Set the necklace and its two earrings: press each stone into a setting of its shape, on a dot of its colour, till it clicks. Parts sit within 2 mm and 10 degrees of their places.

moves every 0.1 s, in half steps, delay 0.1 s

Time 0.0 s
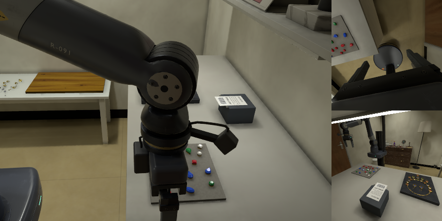C531 R501598327499600500512500401110e426503338

hold
B500502500
B501509500
B503518500
B504527500
B505535500
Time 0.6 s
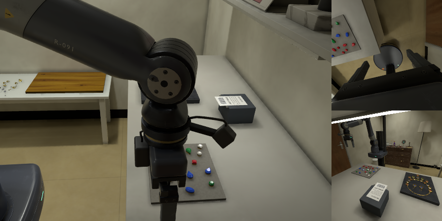C531 R501598332499600500512500401110e426503342

B507543500
B508549500
B508556500
B509560500
B510563500
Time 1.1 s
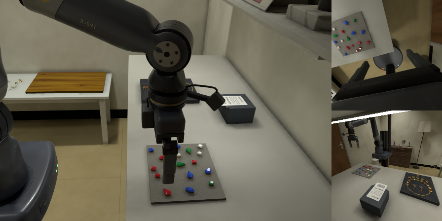C531 R502598359499600500512500401110e426503367

B510567500
B510567500
R498498499 B510567500
B510567500
B510565500
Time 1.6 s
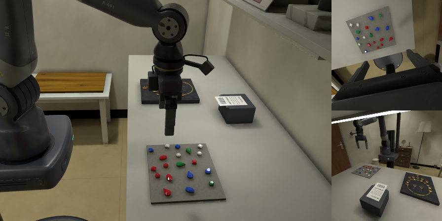C531 R503598396499600500512500401110e428503404

B509563500
B508556500
R498500495 B508552500
B507545500
B506537500
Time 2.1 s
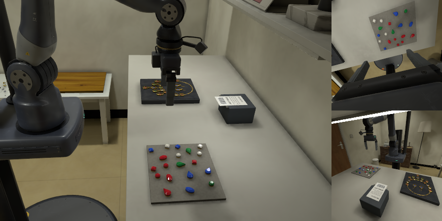C531 R504598428499600500512500401110e428503437

B504529500
B503521500
B502513500
hold
hold
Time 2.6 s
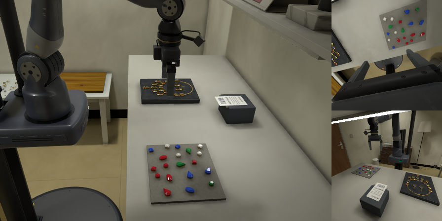C531 R504598441499600500512500401110e429503452

hold
hold
hold
R501502487500506500480
R504510476500514500500
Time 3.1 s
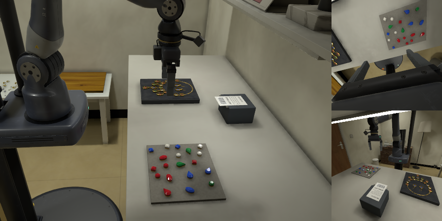C531 R504598440499600500511500401109e429503452

R505530461500524500500
R508550456501532498500
R507564457501538498500
R506564466498536499500
R503548477498526499500
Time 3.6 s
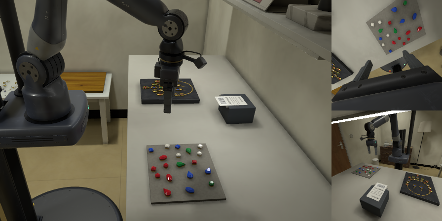C531 R506610430500600501484501401090e436505448

R501530487500516500500
R498514495
hold
R500498500
hold
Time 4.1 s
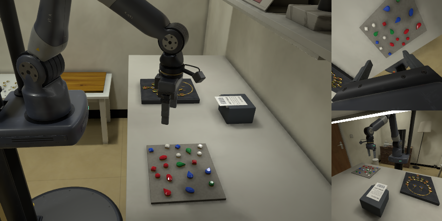C531 R506616427499600500474500403090e440508446

hold
hold
hold
hold
hold
hold
R498498499
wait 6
R498512504501500498460
R499528508501500498460
R499550513500500500460
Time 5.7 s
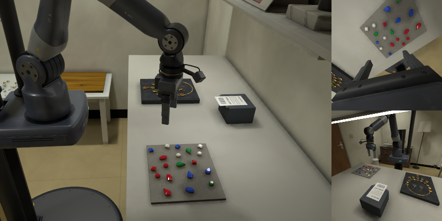C531 R507617428500600500474500403086e441508446

R499570519500500500460
R499586523500500500460
R497594527500500500463
R499586523
R498572521
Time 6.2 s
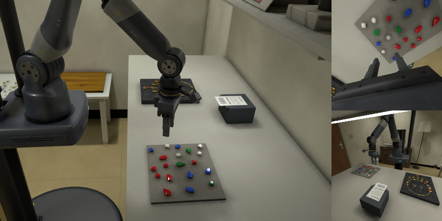C531 R507637433500600500474500403041e452514445

R499548513
R499528508
R498512504
R497502501
hold
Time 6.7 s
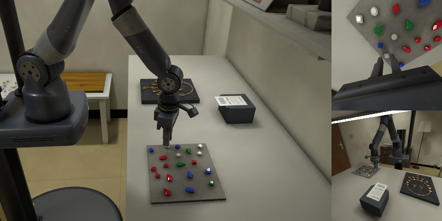C531 R506649436500600500474500403022e460520445

hold
hold
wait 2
R501512498
R501522498500498500500
R500520500
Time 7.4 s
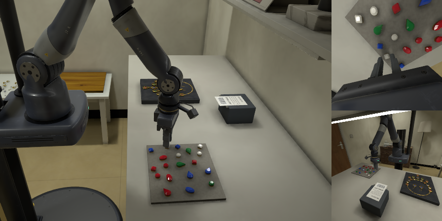C531 R507651436500600500474500403022e461520445

R498510499
hold
R498500499
R500500500500500500477
hold
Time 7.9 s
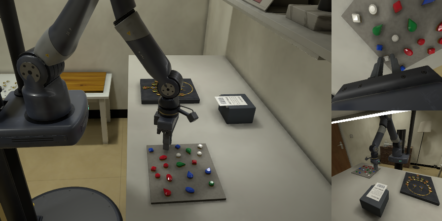C531 R507653436500600500475500403021e463522444

hold
hold
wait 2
R498482499
R497464501
R497454507
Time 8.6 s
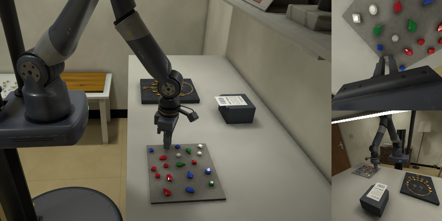C531 R507652436500600500475500403013e462521445

R496454520500498500500
R496462542500496500500
R497472566500494500500
R496480594500492500500
R494486610500490500500
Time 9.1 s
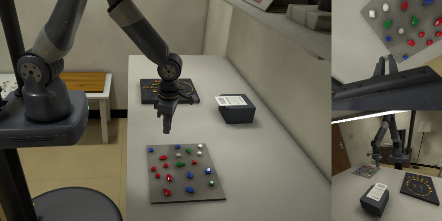C531 R506641445500600500478500403013e455515451

R493492616502490501500
R492498618503488499500
R493500616503488499500
R492500618502490501500
R493500616502490501500
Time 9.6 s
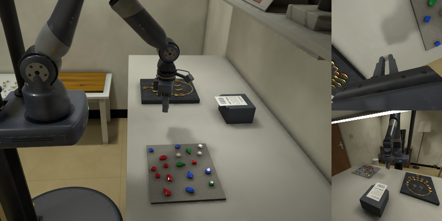C531 R505639477500600500488500401013e453514466

R495500617502490501500
R494498614502490501500
R493498616501490498500
R494500614501490498500
R494498614502488501500
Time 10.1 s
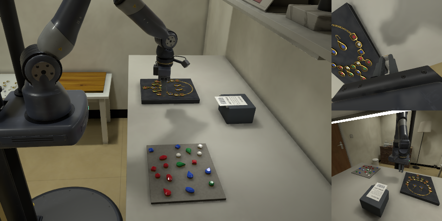C531 R503639509500600499497499400013e452518482

R492500618502488501500
R494500614502490501500
R495500597502492501500
R496502578503492499500
R497502555
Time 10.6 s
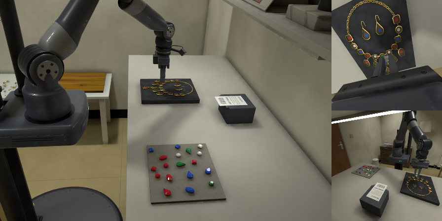C531 R501640540500600500507500400013e453526498

R497500533500498500500
R499500513500498500500
hold
R499498497
hold
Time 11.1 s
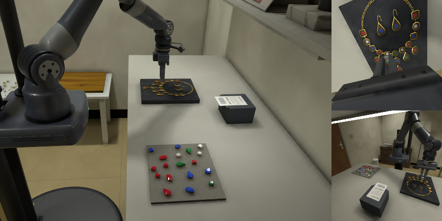C531 R501641549500600500510500401013e453529502

hold
hold
R500498496
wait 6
R496510498
R494524498
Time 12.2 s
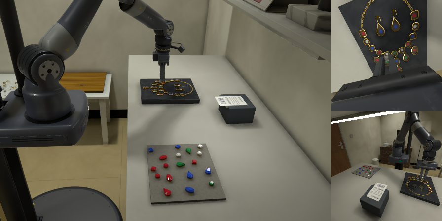C531 R501640549500600500510500401013e453529502

R496528498501502503500
R498522499
R498516499500500500500
R499510497
R499506497
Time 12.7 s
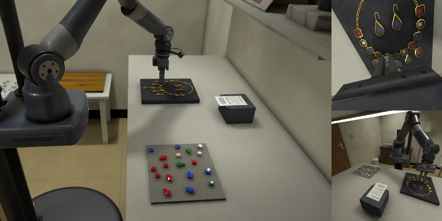C531 R501647549499600500509500400013e455532504

R499504497
hold
R499502497
hold
hold
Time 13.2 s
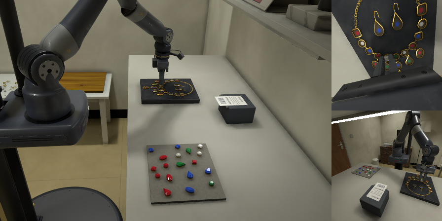C531 R500648549499600500510500400013e455533505

hold
hold
hold
R499502497
hold
hold
R499504497
R499506497
hold
hold
R499508497
R499510497
hold
hold
R499512497
R499514497
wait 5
R501508498
R501502498
R501498498
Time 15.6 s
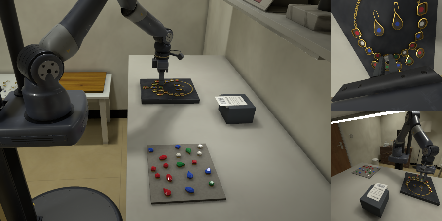C531 R500649549499600500509500400013e455533505

R501492498
hold
hold
R501494498
R501496498
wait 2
R501498498501500498510
hold
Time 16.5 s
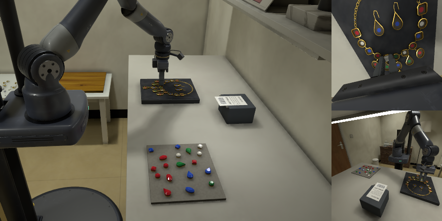C531 R500649549499600500509500400013e455533505

hold
R498498499
hold
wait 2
R499486497
R500474496
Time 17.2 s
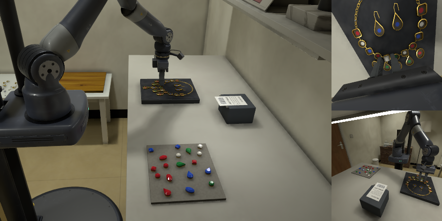C531 R501648549500600500509500400023e455533505

R500470489
R503472477
R508474456
R513478427500502500500
R519486402500504500500
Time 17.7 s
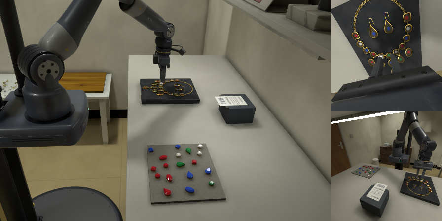C531 R502641542500600500509500400023e453528500

R522492384500504500500
R523496375500504500500
R524498374499504502500
R525498372497504501500
R525498376498504499500
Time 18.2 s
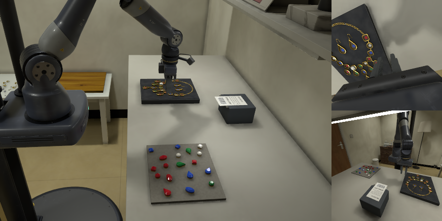C531 R509640510499600501505501400023e456521484

R523498375498504499500
R523498375498504499500
R525500376500504500500
R525500376500504500500
R524500374498504499500
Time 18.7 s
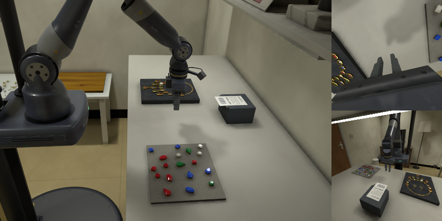C531 R516639476499600501501501400023e459518467

R522498377498504499500
R523498375498504499500
R525500376498504499500
R525506376498504499500
R524516378498504499500
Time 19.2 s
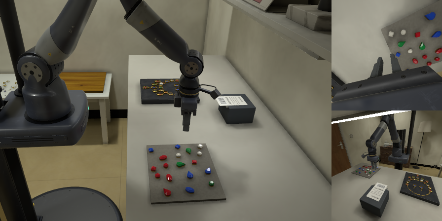C531 R523640442500600501498501400023e462521450

R521526392
R516532414500502500500
R511530442
R506524466498502499500
R502514486
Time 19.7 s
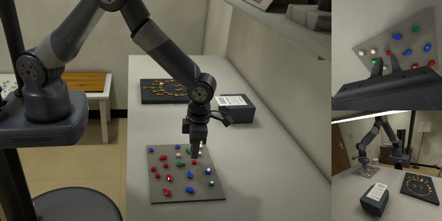C531 R528647418499600501496501400023e469529436

R500504496
hold
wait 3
R499498502
R498498504
hold
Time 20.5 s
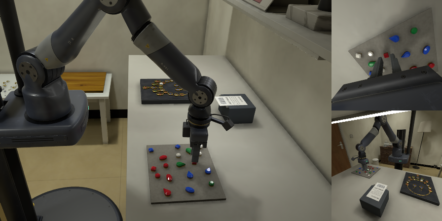C531 R528648417500600500495500400023e470531435

hold
hold
R499514502
R499526502
R500522500
R498510499
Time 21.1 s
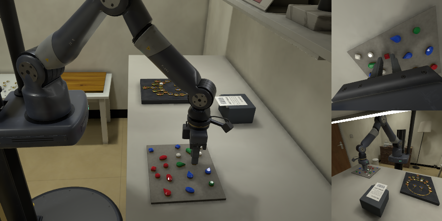C531 R528651417500600500495500400023e471532435

hold
hold
R498500499500500500476
hold
hold
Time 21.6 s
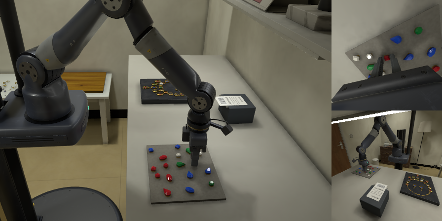C531 R528653417500600500495500400018e472533435

hold
hold
R499498502
hold
hold
R498498499
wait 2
R498480499
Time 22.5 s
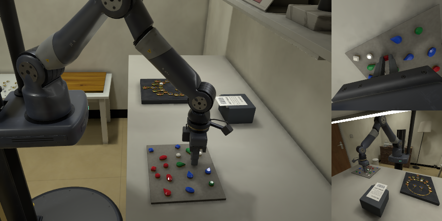C531 R528653417499600500495500400013e472533435

R497462501
R496456509
R498456521
R497462544
R495470569502498501500
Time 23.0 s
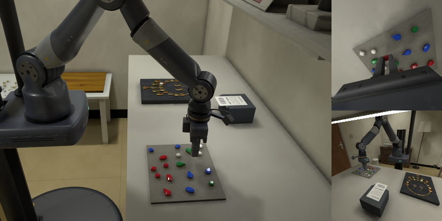C531 R528644419500600500495500400013e468528437

R493480596502496501500
R492486618500496500500
R492492624501496498500
R492498624
R492500624502498501500
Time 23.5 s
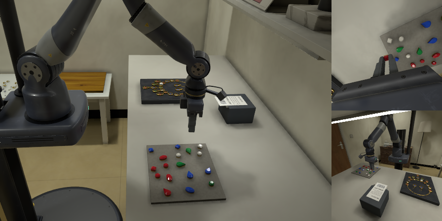C531 R526639446500600500498500400013e465523451

R493500622502496501500
R492498624
R492498624501496498500
R492498624500496500500
R492498624502496501500
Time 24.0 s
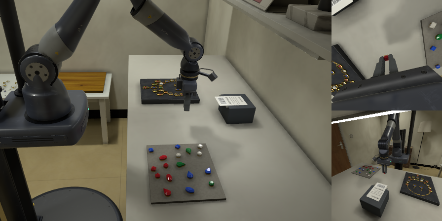C531 R525639480500600500501500400013e464523468

R493498622503496499500
R491500622503496499500
R491498622502496501500
R493498622502496501500
R492498624
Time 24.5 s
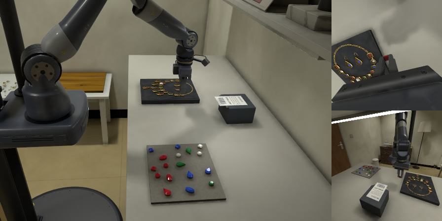C531 R523639514500600500505501400013e463527485

R491500622501496498500
R492502620
R492504618502496501500
R493508605502496501500
R496512583
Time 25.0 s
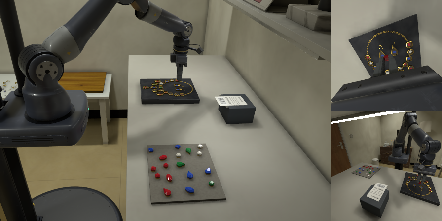C531 R521640549500600500508500400013e463539502

R496512557
R497508533502498501500
R498502514
hold
R499498497501500498500
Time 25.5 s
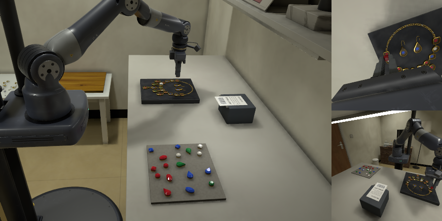C531 R520643563499600501510501400013e464548510

hold
hold
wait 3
R498496495
hold
hold
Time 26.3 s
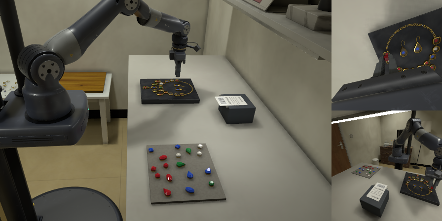C531 R520643563500600501510501400013e463548510

hold
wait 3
R498512499497500501500
R497524501
R497524501
R498512499
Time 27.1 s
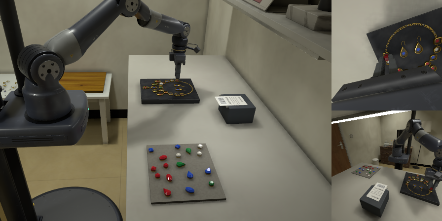C531 R520646563499600500510500400013e464550511

R499506497
R499504497
R499504497
R499504497
R499508497
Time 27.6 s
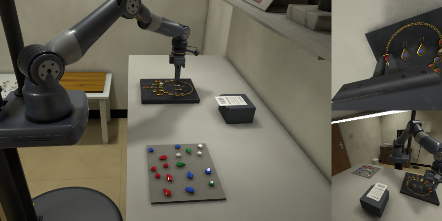C531 R520649563499600500510500400013e465551511

R499512497
R499518497
R499520497
R499514497
R499506497
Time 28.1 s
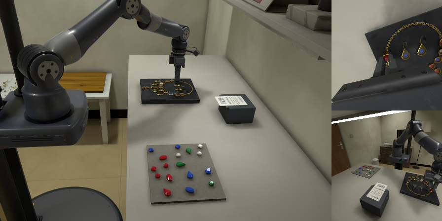C531 R520649563500600500510500400013e465552512

R499500497
R499494497
hold
hold
R501496498
R501498498
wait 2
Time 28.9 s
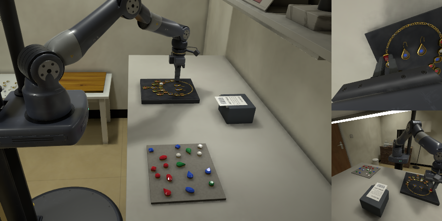C531 R520649563499600500510500400013e465551512

R501498498500500500510
hold
hold
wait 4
R496498498
hold
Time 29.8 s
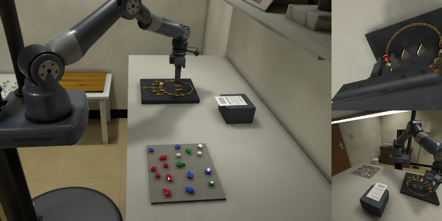C531 R520649563499600500510500400023e465552512

hold
hold
R499486497
R499474497
R500468489501498498500
R501470477
